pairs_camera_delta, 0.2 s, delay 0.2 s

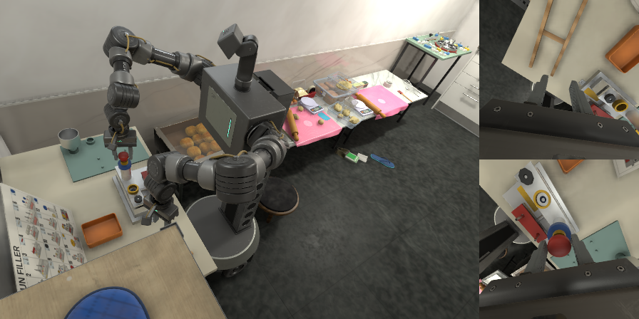R -461 -12 1157, -17 69 71, -96 4 -28, 44. L -272 220 1016, -17 69 71, -83 -48 27, 41. Base. Camera 1118, 17 -69 -71

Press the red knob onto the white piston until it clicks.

R: position x=-2 y=+10 z=+10 | L: position x=+0 y=+0 z=+0 | base forward=+0 left=+0 turn_left=+0.0
